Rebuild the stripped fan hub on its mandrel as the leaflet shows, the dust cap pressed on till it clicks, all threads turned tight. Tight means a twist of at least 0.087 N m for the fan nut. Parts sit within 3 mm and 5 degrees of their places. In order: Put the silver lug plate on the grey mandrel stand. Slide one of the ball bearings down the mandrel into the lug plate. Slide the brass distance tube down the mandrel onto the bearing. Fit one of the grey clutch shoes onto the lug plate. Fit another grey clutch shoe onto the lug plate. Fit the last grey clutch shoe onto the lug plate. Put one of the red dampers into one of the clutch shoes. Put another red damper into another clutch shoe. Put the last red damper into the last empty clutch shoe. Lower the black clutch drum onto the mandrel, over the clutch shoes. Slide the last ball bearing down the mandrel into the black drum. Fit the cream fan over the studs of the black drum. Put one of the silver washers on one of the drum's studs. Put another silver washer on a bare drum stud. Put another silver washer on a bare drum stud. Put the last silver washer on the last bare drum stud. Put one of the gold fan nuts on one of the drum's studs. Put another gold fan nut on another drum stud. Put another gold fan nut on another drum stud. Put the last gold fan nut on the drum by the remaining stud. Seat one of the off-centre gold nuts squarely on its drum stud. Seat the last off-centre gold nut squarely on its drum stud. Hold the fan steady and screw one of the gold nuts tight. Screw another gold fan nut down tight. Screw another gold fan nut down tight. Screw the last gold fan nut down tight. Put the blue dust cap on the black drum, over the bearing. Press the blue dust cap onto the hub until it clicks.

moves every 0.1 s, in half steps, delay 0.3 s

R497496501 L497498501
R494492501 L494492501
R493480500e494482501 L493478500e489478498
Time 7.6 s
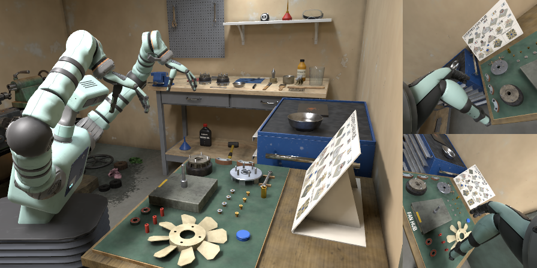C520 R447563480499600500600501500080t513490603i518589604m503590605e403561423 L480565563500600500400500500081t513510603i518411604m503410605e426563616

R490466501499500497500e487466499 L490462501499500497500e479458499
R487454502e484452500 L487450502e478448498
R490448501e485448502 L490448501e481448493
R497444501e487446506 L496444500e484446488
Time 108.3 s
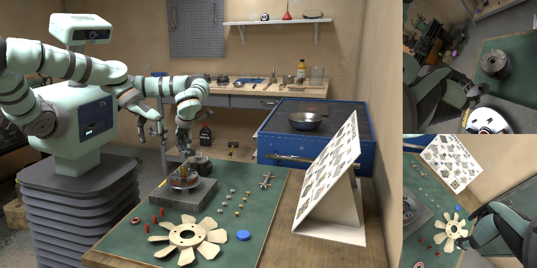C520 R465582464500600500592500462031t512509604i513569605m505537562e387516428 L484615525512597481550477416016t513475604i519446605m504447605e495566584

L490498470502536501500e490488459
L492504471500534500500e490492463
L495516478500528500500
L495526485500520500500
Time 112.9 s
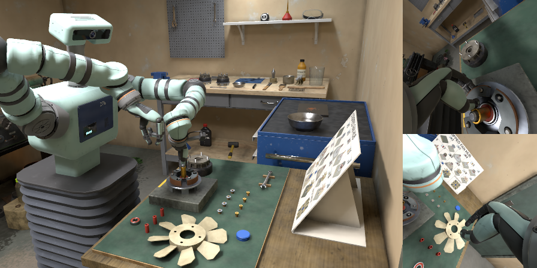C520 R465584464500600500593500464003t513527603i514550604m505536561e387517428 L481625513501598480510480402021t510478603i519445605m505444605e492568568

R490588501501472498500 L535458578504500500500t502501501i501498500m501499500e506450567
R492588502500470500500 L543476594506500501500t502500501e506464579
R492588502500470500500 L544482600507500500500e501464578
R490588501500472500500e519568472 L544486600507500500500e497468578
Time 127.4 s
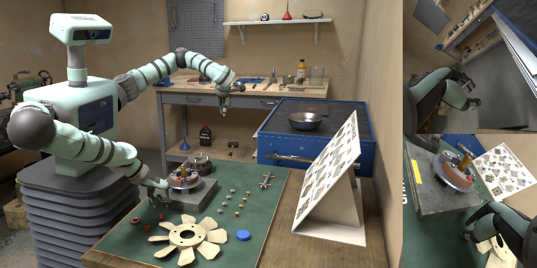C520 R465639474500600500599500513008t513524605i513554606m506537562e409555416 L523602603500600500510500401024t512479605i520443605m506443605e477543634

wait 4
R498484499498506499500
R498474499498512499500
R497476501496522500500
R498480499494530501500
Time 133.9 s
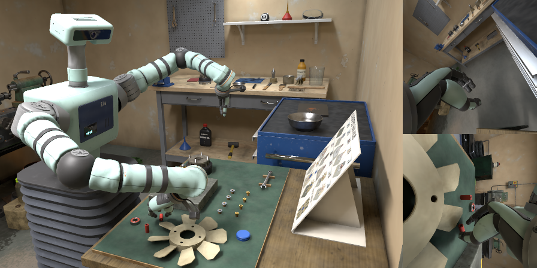C520 R465643466495582557400499491012t513522605i513557606m506537562e424584427 L523602603500600500510500401024t512479605i520443605m506443605e477543634

hold
hold
Rt501505500i501494500
hold
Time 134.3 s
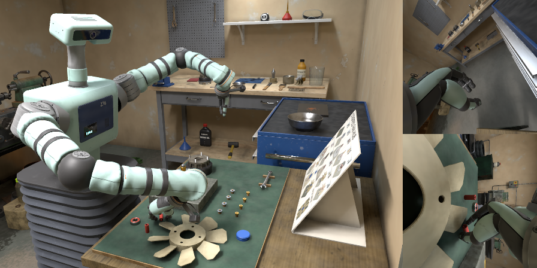C520 R465645466495582557400500492012t512522605i512556606m506537562e425585428 L523602603500600500510500401024t512479605i520443605m506443605e477543634

Rt501506500i501493500
Rt500506500i501491499
Rt500505500i501490499
Rt500505500i501490499
Rt501505500i502489499
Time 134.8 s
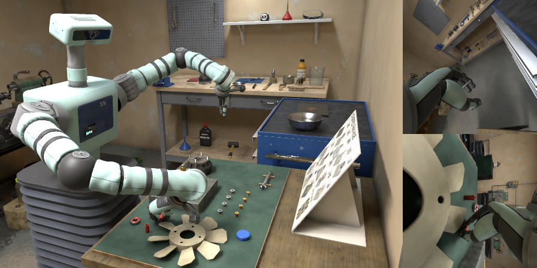C520 R465645466495582557400499492007t512526605i512555607m506537562e425585428 L523602603500600500510500401024t512479605i520443605m506443605e477543634

Rt500505500i502489498
R499496502t501503499
R499480502t501507497i502486496m500500499
R501458503498502499500t502515494i502484494m500500497
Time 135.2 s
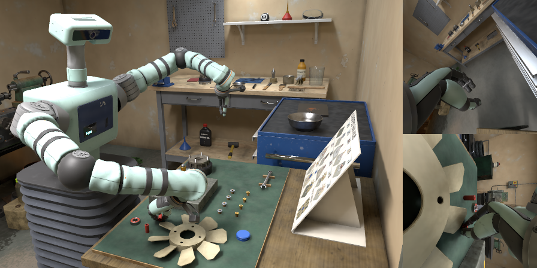C520 R465645466494582557400499492000t512531605i513552607m506537562e425585428 L523602603500600500510500401024t512479605i520443605m506443605e478543633

R500436504496508500500t502516494i502489496
R499434509491514499500t502511497i501494498m500500497e490482489
R502450513487520499500t502512497m500500497
R505464515486524501500t502513496i501493497
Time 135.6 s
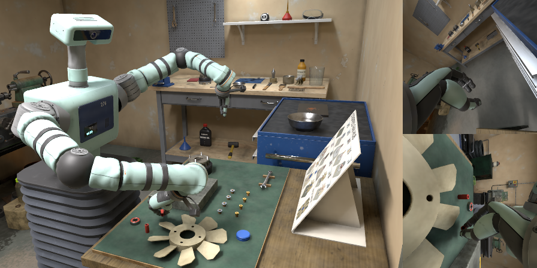C520 R466639467496583556400499493001t512528606i514545606m506537561e424583427 L523602603500600500510500401024t512479605i520443605m506443605e477543634

R507474516485526502500i501494498m500500497
R507480516485526502500t502513496i501495498
R507482516485524502500m500500498
R506484518483524504500
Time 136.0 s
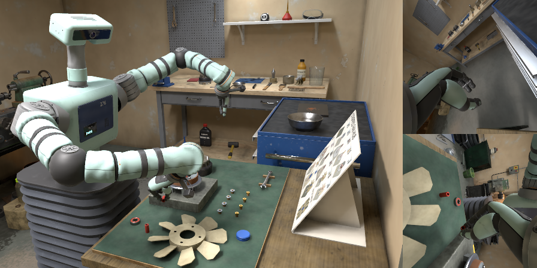C520 R467629469504588547400500509001t513527606i514545606m506537557e422580424 L523602603500600500510500401024t512479605i520443605m506443605e477543634

R506486518483524504500
R507488516485524505500
R508488514487526506500
R507488516487526506500
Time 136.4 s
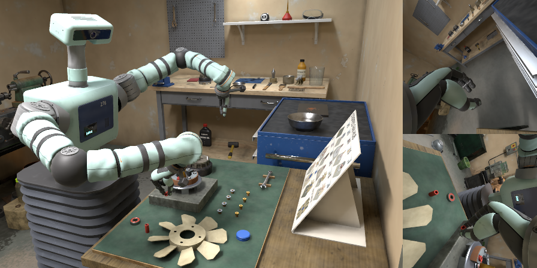C520 R469626473510594534404500528001t513527605i514545606m506537555e422581425 L523602603500600500510500401024t512479605i520443605m506443605e477543634

R507488516486524508500
R508488517486524508500
R508488517486524508500
R508488514486524508500
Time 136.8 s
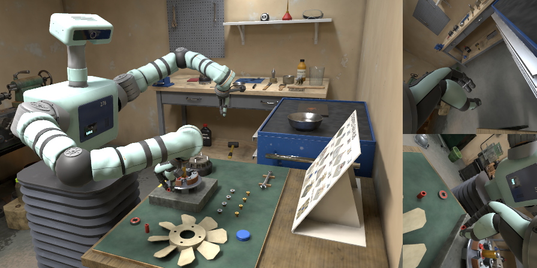C520 R472624476510597521411499546001t513527605i514545606m506537555e424582427 L523602603500600500510500401024t512479605i520443605m506443605e477543634

R508488514488524509500
R509488515488526512500
R509488515488526512500
R509488515488524512500
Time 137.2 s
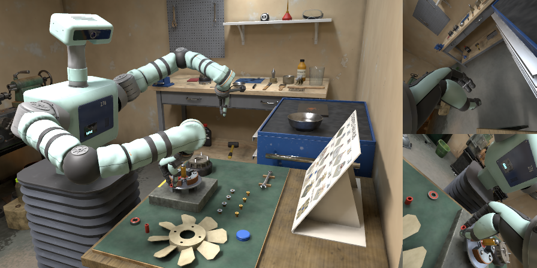C520 R474622479506599508421500562001t513528605i514546606m506537555e427583429 L523602603500600500510500401024t512479605i520443605m506443605e477543634

R508488514488524512500
R508488514490524513500
R508488514493524512500
R508488514492524514500
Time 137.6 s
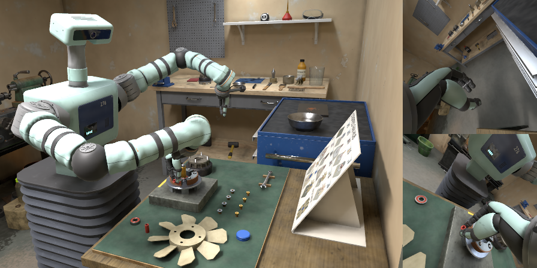C520 R476619482497600498435500576001t513528605i514546606m506537555e431582433 L523602603500600500510500401024t512479605i520443605m506443605e477543634

R509488512492526514500
R511490513492526514500
R511490513493524515500e514506523
R508488514493524515500
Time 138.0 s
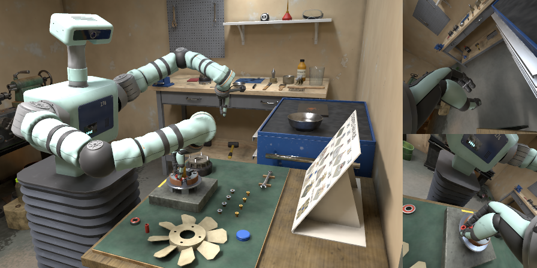C520 R479617485485599492451499587001t513528605i514546606m506537555e434582437 L523602603500600500510500401024t512479605i520443605m506443605e477543634

R508488514494524513500
R509490512496524514500
R509490512497524517500
R510488511497526517500
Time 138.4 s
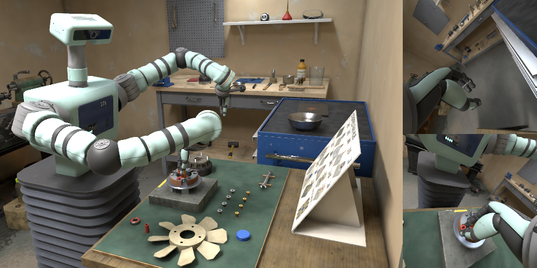C520 R481615488472596491468500595001t513528605i514546606m506537555e437583441 L523602603500600500510500401024t512479605i520443605m506443605e477543634

R508488510498526515500
R507490511498524515500
R507490511500524516500
R509490512502524515500
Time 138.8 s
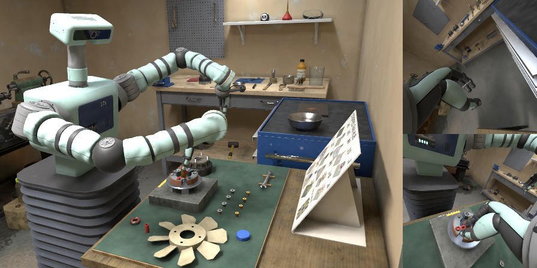C520 R483613491459591495487500599001t513528605i514546606m506537555e439583445 L523602603500600500510500401024t512479605i520443605m506443605e477543634

R507490511502524515500
R508490510502526515500
R508492510502526515500
R507494511502524515500
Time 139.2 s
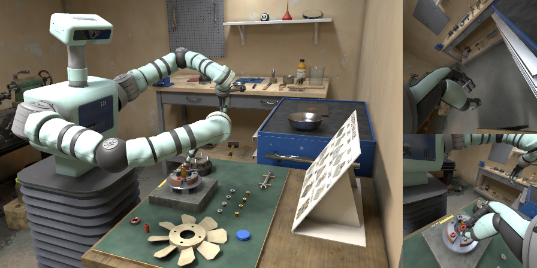C520 R486611494447585504506500600001t513528605i514546606m506537555e441584448 L523602603500600500510500401024t512479605i520443605m506443605e477543634

R507494511504524517500
R506496509505524515500
R506498509505526515500
R505500510508526514500
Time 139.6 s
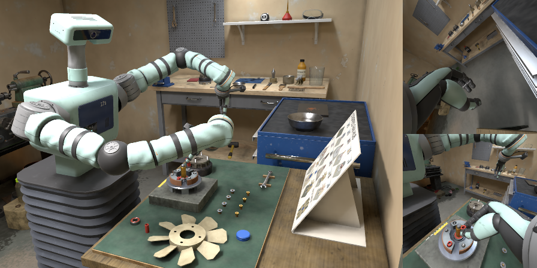C520 R488610497439577516525500597001t513528605i514546606m506537555e441587450 L523602603500600500510500401024t512479605i520443605m506443605e477543634

R505502510508524514500
R505508510509524515500e493534512
R505516510509526515500
R506526509507522511500
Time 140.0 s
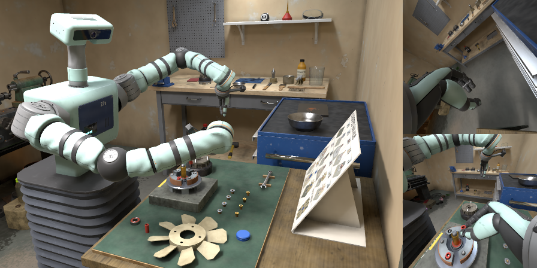C520 R490610500434569532543500590001t513528605i514546606m506537555e440592450 L523602603500600500510500401024t512479605i520443605m506443605e477543634

R503538507506516509500
R501536503504512505500
R497518501
R496504500
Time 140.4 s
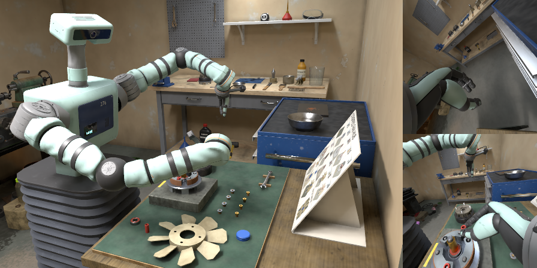C520 R492615503434559547558500582001t513528605i514547606m506537555e437600452 L523602603500600500510500401024t512479605i520443605m506443605e477543634

hold
hold
hold
hold
R496496500
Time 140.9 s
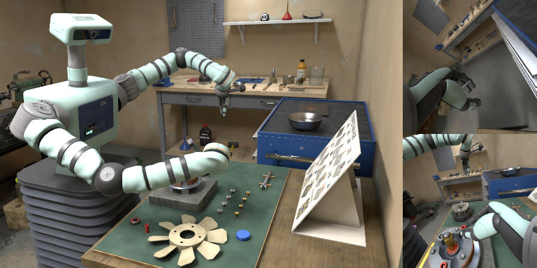C520 R492619504435558550561500579001t513528605i514547606m506537555e436604453 L523602603500600500510500401024t512479605i520443605m506443605e477543634

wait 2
R497498498499500502500
hold
R497498501497500501500
R499498502494500501500
hold
R497498501497500501500
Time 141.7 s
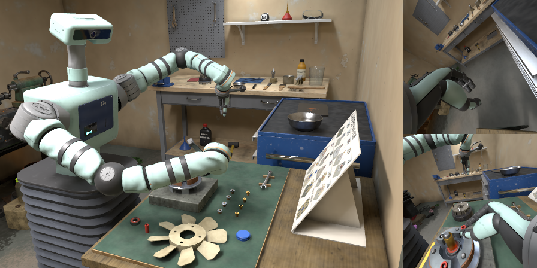C520 R492619503435558549561501579001t513528605i514547606m506537555e436603453 L523602603500600500510500401024t512479605i520443605m506443605e477543634

R497500501496500502500
hold
R498502499498500499500
R498506499498500499500
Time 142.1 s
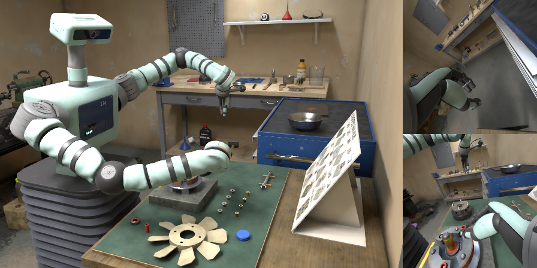C520 R493619504434558548561504579001t513528605i514547606m506537555e436602453 L523602603500600500510500401024t512479605i520443605m506443605e477543634

R496510500
R496514500
R497514498
R497510498
